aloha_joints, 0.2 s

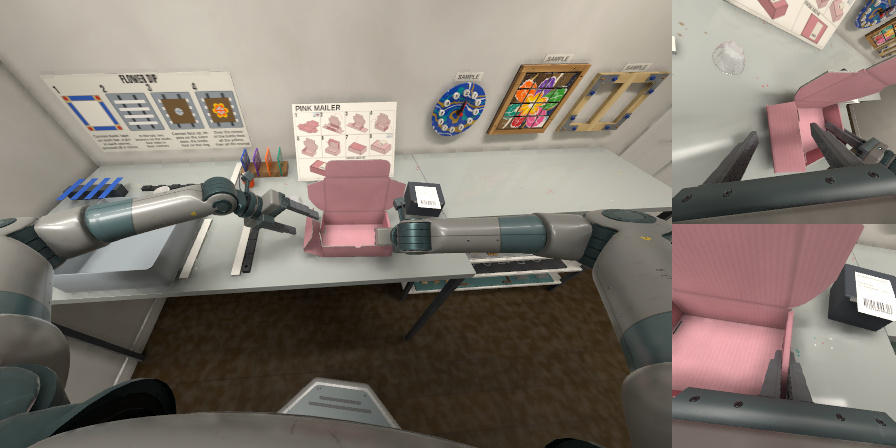R joints 74 35 -101 121 -152 78 -90, 621 -111 821, 62 7 -78, 12 -99 1, 9. L joints 61 59 -75 120 -109 43 -107, 593 164 884, 38 -60 -70, 9 -73 67, 96. Torso joints 687. Base. Camera 133 10 1410, 66 7 -75, 11 -99 0
[1.065, 1.028, -1.312, 2.086, -1.909, 0.750, -1.861, 0.75, 1.294, 0.608, -1.765, 2.116, -2.645, 1.364, -1.568, 0.07, 0.687, 0.000, 0.000, 0.000]

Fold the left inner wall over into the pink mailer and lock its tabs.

[0.932, 1.008, -1.283, 2.079, -2.075, 0.587, -1.764, 0.75, 1.294, 0.606, -1.766, 2.114, -2.644, 1.366, -1.570, 0.05, 0.687, 0.000, 0.000, 0.000]
